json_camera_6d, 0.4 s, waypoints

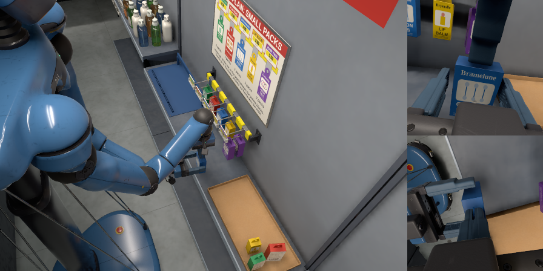R -9 80 1325, -4 65 76, 96 -18 21, 2. L -15 112 1360, 96 -18 21, 27 74 -62, 74. Base. Camera 1988, 4 -65 -76
{"right": {"position": [-0.009, 0.080, 1.325], "rotation": [-0.272, -0.739, 0.616, 0.961, -0.181, 0.207], "gripper": 0.002}, "left": {"position": [-0.015, 0.112, 1.360], "rotation": [0.044, -0.651, -0.758, 0.271, 0.738, -0.618], "gripper": 0.074}, "base": [0.000, 0.000, 0.000]}

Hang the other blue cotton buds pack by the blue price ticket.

{"right": {"position": [-0.009, 0.080, 1.324], "rotation": [-0.259, -0.739, 0.622, 0.965, -0.169, 0.201], "gripper": 0.000}, "left": {"position": [-0.016, 0.112, 1.360], "rotation": [0.045, -0.651, -0.758, 0.271, 0.738, -0.618], "gripper": 0.056}, "base": [0.000, 0.000, 0.000]}
